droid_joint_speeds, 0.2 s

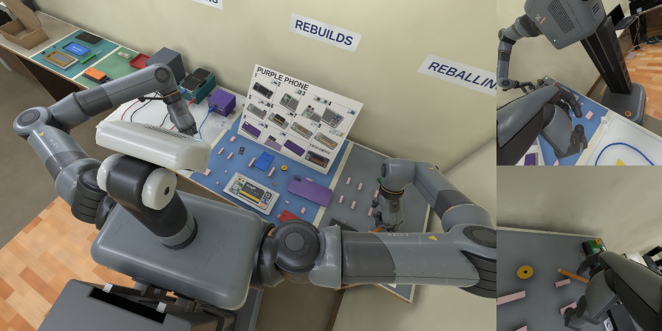R joints 88 101 -120 93 -85 81 -26, 376 -519 33, 14 9 -99, -86 -48 -17, 42, tips 17 6 121, 27 85 121, 6 44 75, -13 40 66. L joints 48 81 -41 116 128 -89 -81, 428 223 145, -1 0 -100, 60 80 -1, 4, tips 17 -32 108, 25 -60 109, 6 -44 75, -13 -40 66. Torso joints 623. Base. Camera -35 -150 843, 50 14 -85, 29 -96 1

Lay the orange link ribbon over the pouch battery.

[0.00, -0.03, 0.01, -0.06, 0.06, 0.12, 0.02, 0.71, 0.001, 0.033, -0.038, -0.002, -0.032, -0.023, 0.000, 0.000, 0.000, 0.000, 0.000, 0.000, 0.01, -0.02, -0.01, -0.01, -0.01, -0.01, 0.00, 0.96, 0.000, 0.000, 0.000, 0.000, 0.000, 0.000, 0.000, 0.000, 0.000, 0.000, 0.000, 0.000, 0.000, 0.000, 0.000, 0.00]
